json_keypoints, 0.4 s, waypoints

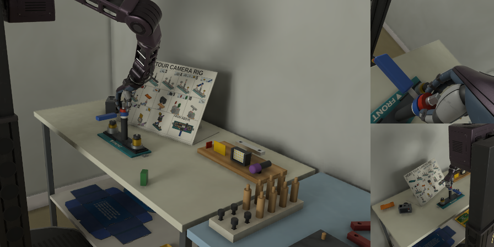R 335 -129 145, 0 0 -100, -17 99 0, 24, tips 12 20 104, 20 57 105, 6 58 105, -8 36 47, -19 35 42. Base. Camera -425 -1440 636, 59 73 -34, 78 -62 3
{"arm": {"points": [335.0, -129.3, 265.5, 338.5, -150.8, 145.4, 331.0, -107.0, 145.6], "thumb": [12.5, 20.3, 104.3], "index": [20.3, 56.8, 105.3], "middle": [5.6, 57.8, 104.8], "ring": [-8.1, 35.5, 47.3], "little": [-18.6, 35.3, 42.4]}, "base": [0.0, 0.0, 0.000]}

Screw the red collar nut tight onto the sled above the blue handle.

{"arm": {"points": [334.5, -129.7, 266.1, 338.2, -151.8, 145.9, 330.2, -106.3, 146.2], "thumb": [12.4, 18.0, 104.3], "index": [20.3, 58.8, 105.3], "middle": [5.6, 59.8, 104.8], "ring": [-8.2, 34.8, 47.2], "little": [-18.4, 35.3, 42.3]}, "base": [0.0, -0.2, 0.000]}
